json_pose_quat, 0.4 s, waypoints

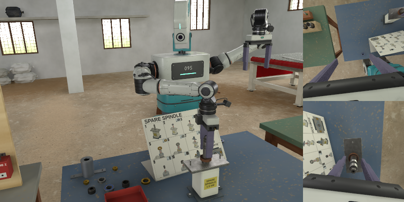R 588 -146 204, 0 0 -100, 97 -22 0, 61. L 341 300 478, 0 0 -100, 0 -100 0, 128. Base. Camera 1352 -633 689, -91 31 -29, 33 94 -4
{"right": {"position": [0.588, -0.146, 0.204], "rotation": [0.001, 0.782, 0.623, -0.002], "gripper": 0.061}, "left": {"position": [0.341, 0.300, 0.478], "rotation": [0.000, 1.000, 0.000, 0.000], "gripper": 0.128}, "base": [0.000, 0.000, 0.000]}

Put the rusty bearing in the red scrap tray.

{"right": {"position": [0.589, -0.146, 0.177], "rotation": [0.001, 0.782, 0.623, 0.001]}}
